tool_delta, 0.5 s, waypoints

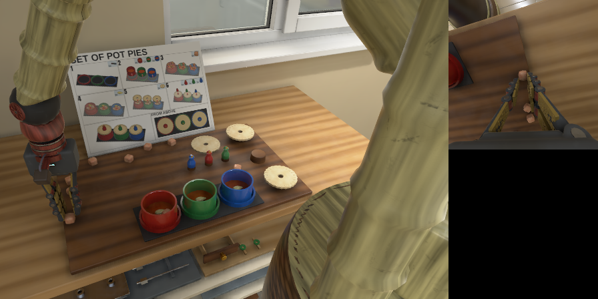R -329 596 552, 0 100 1, -97 0 -24, 19. Base. Camera 651, 3 59 80, 100 -6 0

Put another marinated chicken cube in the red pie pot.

R516423435500500563497 B500500500
